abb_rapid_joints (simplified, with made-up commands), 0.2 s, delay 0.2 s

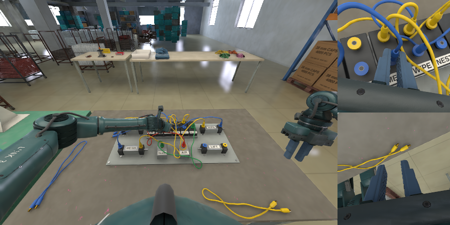R joints 88 86 -92 98 -81 103 31, 321 -469 200, -32 11 -94, -30 -95 0, 24. L joints 76 18 -105 79 36 -37 -117, 605 -8 85, 63 -35 -70, -49 -87 -2, 11. Torso joints 427. Base. Head -2 39. Camera 112 -2 586, 78 -2 -63, -3 -100 0
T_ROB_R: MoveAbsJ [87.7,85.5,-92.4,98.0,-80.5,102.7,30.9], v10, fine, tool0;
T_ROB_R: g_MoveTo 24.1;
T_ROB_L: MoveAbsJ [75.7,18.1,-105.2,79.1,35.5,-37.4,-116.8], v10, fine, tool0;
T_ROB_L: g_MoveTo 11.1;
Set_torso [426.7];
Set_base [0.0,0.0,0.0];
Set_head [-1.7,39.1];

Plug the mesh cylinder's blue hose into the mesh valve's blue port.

T_ROB_R: MoveAbsJ [87.5,84.7,-92.6,96.9,-80.5,102.7,30.5], v30, fine, tool0;
T_ROB_L: MoveAbsJ [72.7,17.0,-105.8,74.1,35.6,-32.2,-116.4], v100, fine, tool0;
T_ROB_L: g_MoveTo 0.1;
Set_torso [425.7];
Set_head [-1.6,39.1];
